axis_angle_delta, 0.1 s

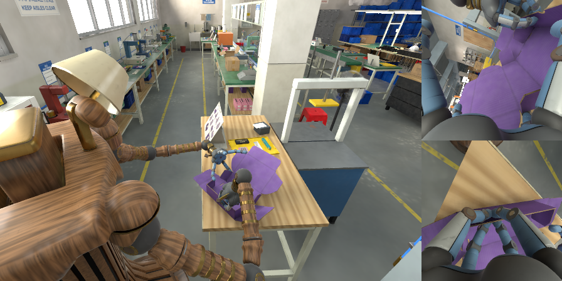R 573 -55 69, -9 30 -95, 66 73 17, 2, tips 0 -11 178, 11 -1 178, 0 11 178, -11 1 178. L 737 110 158, 5 -100 -6, -92 -3 -39, 195, tips 0 137 159, 138 1 162, 0 -138 162, -138 -1 162. Base. Camera 65 -664 1019, 46 70 -54, 83 -55 0

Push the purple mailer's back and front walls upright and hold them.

right position: 0.0 0.1 -0.6; rotation: -0.77 0.47 -0.42 0.1; gripper: 0.0; thumb: -0.2 2.3 -1.6; index: -3.4 0.1 -2.7; middle: 0.1 -3.3 -2.5; ring: 3.5 -0.2 -2.7
left position: -1.7 -0.5 1.1; rotation: 0.00 -1.00 -0.03 1.8; thumb: 0.0 0.0 0.0; index: 0.1 0.0 0.0; middle: 0.0 0.0 0.0; ring: -0.1 0.0 0.0
base: 0.0 0.0 0.0
